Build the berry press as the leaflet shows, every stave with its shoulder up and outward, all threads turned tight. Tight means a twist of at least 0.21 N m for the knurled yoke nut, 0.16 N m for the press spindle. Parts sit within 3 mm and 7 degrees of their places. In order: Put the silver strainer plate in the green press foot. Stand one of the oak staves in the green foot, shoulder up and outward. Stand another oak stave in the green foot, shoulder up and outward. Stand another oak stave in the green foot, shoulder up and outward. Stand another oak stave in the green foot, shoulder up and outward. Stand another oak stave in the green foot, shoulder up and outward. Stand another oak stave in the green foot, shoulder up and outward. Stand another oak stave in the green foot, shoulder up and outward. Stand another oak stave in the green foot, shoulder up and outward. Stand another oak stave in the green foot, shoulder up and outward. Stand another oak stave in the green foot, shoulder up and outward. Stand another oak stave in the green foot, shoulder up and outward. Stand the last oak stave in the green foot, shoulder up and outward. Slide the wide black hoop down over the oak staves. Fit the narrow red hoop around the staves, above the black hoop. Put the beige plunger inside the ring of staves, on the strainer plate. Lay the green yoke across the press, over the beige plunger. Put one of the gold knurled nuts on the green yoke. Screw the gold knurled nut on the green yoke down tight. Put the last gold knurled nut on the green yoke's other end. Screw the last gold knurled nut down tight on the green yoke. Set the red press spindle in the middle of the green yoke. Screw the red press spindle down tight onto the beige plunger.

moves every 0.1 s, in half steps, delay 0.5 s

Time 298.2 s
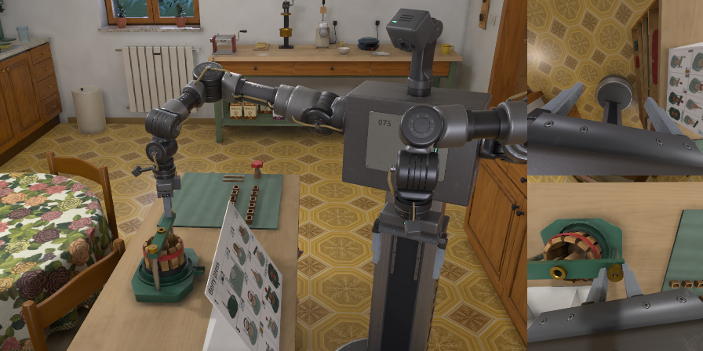C525 R424691592499600500494500600026e457599639 L571651461501600500412501547110e631575466

hold
hold
R500498500500476500500
R500498500500432500500
R501498499500400500500
R501500499500390500500e502470487
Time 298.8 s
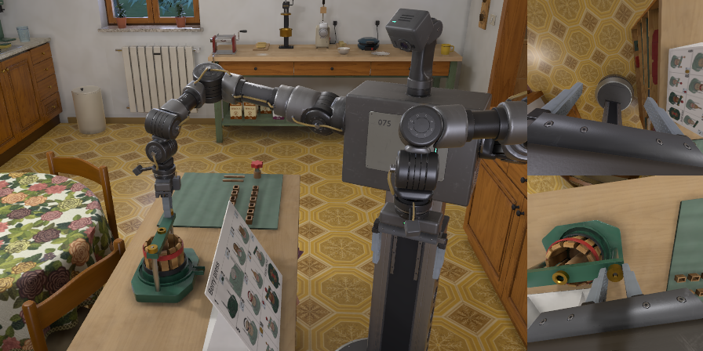C525 R425691592500600500496500600035e457600639 L571651461501600500412501547110e631575466

R500500500501390501500
R500498500500390500500
R500498500500388500500
R500498500500388500500
R501500501500390500500
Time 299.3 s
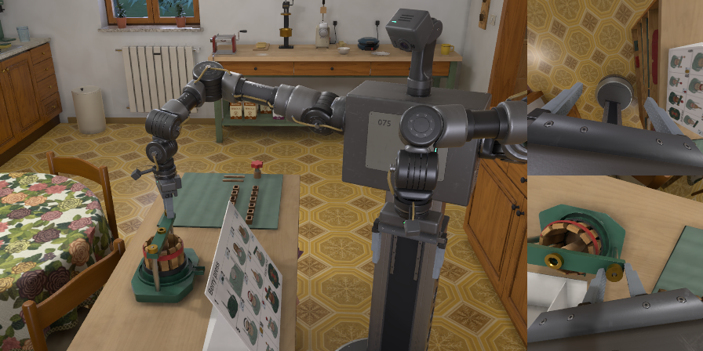C525 R425691592500600500446500584033e457596637 L571651461501600500412501547110e631575466

R501498501500388500500
R500498500500388500500
R500498500499388501500e504470478
R500500500499390501500
R500498500500390500500
